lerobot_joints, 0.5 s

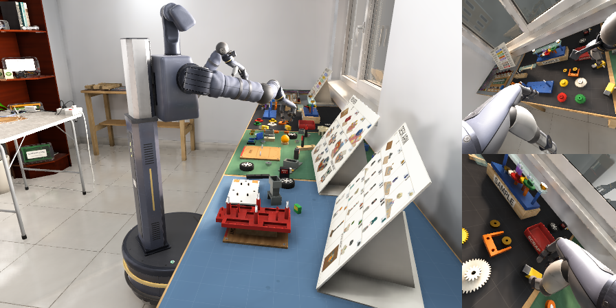R joints 76 1 -77 51 37 -76 69, 716 -7 804, 0 0 -100, 96 -29 0, 19, tips 15 23 124, 15 70 125, 6 44 74, -10 40 66, -22 39 59. L joints 56 34 -17 111 41 -115 28, 552 265 996, 0 0 -100, -100 0 0, 96, tips 15 12 123, 21 -106 124, 4 -106 125, -13 -107 122, -28 -104 102. Torso joints 580. Base. Camera -448 -1379 1216, 47 82 -33, 87 -50 0
{"right_j1.pos": 75.7, "right_j2.pos": 0.7, "right_j3.pos": -77.2, "right_j4.pos": 50.6, "right_j5.pos": 36.7, "right_j6.pos": -75.6, "right_j7.pos": 69.3, "right_grip.pos": 20, "right_thumb_x.pos": 15.0, "right_thumb_y.pos": 23.1, "right_thumb_z.pos": 124.1, "right_index_x.pos": 15.4, "right_index_y.pos": 70.4, "right_index_z.pos": 125.1, "right_middle_x.pos": 6.2, "right_middle_y.pos": 43.7, "right_middle_z.pos": 74.2, "right_ring_x.pos": -9.9, "right_ring_y.pos": 40.2, "right_ring_z.pos": 66.0, "right_little_x.pos": -21.6, "right_little_y.pos": 39.1, "right_little_z.pos": 59.3, "left_j1.pos": 56.1, "left_j2.pos": 33.7, "left_j3.pos": -17.2, "left_j4.pos": 110.7, "left_j5.pos": 41.3, "left_j6.pos": -115.1, "left_j7.pos": 28.1, "left_grip.pos": 100, "left_thumb_x.pos": 15.0, "left_thumb_y.pos": 12.0, "left_thumb_z.pos": 123.1, "left_index_x.pos": 21.1, "left_index_y.pos": -105.7, "left_index_z.pos": 124.2, "left_middle_x.pos": 4.0, "left_middle_y.pos": -106.2, "left_middle_z.pos": 125.3, "left_ring_x.pos": -12.6, "left_ring_y.pos": -106.9, "left_ring_z.pos": 121.5, "left_little_x.pos": -28.2, "left_little_y.pos": -104.4, "left_little_z.pos": 102.2, "t1.pos": 579.8, "forward.pos": 0.0, "left.pos": 0.0, "turn_left.pos": 0.0}

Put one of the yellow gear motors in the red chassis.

{"right_j1.pos": 73.8, "right_j2.pos": 0.2, "right_j3.pos": -79.8, "right_j4.pos": 48.5, "right_j5.pos": 36.5, "right_j6.pos": -72.1, "right_j7.pos": 70.8, "right_grip.pos": 20, "right_thumb_x.pos": 15.5, "right_thumb_y.pos": 23.0, "right_thumb_z.pos": 124.5, "right_index_x.pos": 15.2, "right_index_y.pos": 70.6, "right_index_z.pos": 125.1, "right_middle_x.pos": 6.1, "right_middle_y.pos": 43.3, "right_middle_z.pos": 73.9, "right_ring_x.pos": -9.9, "right_ring_y.pos": 40.2, "right_ring_z.pos": 66.0, "right_little_x.pos": -21.4, "right_little_y.pos": 39.1, "right_little_z.pos": 59.4, "left_j1.pos": 56.0, "left_j2.pos": 33.7, "left_j3.pos": -17.2, "left_j4.pos": 110.7, "left_j5.pos": 41.3, "left_j6.pos": -115.1, "left_j7.pos": 28.1, "left_grip.pos": 100, "left_thumb_x.pos": 15.0, "left_thumb_y.pos": 12.0, "left_thumb_z.pos": 123.1, "left_index_x.pos": 21.1, "left_index_y.pos": -105.7, "left_index_z.pos": 124.2, "left_middle_x.pos": 4.0, "left_middle_y.pos": -106.2, "left_middle_z.pos": 125.3, "left_ring_x.pos": -12.6, "left_ring_y.pos": -106.9, "left_ring_z.pos": 121.5, "left_little_x.pos": -28.2, "left_little_y.pos": -104.4, "left_little_z.pos": 102.2, "t1.pos": 580.1, "forward.pos": 0.0, "left.pos": 0.0, "turn_left.pos": 0.0}
